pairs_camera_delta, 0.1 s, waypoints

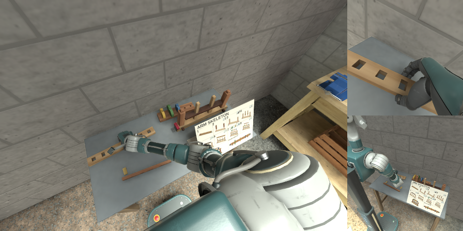R -302 173 840, -27 60 75, -51 -75 42, 41, tips 15 18 124, 23 74 125, 7 73 125, -10 40 58, -21 40 53. Base. Head -27 56. Camera 866, 0 -56 -83

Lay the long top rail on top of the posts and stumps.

position x=+0 y=-1 z=-1 rotation rx=+0.0 ry=-0.1 rz=+0.0 grip=-15 thumb thumb_x=+3 thumb_y=+32 thumb_z=-9 index index_x=-1 index_y=-15 index_z=-4 middle middle_x=-1 middle_y=-16 middle_z=-6 ring ring_x=+0 ring_y=+1 ring_z=-2 little little_x=+0 little_y=+1 little_z=-1 | base forward=+0 left=+0 turn_left=+0.0 | head pan=-0.2 tilt=+0.0
